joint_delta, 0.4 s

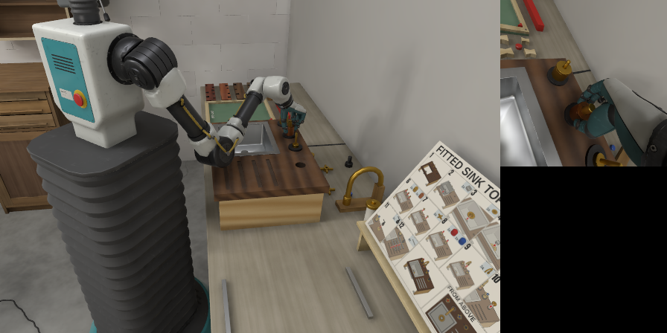R joints 22 11 98 3 -83 13, 540 -316 181, 0 0 -100, 97 -23 0, 26, tips 14 26 124, 24 68 125, 5 67 125, -10 40 59, -21 40 54. Torso joints 445. Base. Camera -581 -839 786, 72 45 -54, 53 -85 1

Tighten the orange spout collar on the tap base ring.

R573382350143414920485t505537484i497480493m500482492r500501498l500501498 B500500500
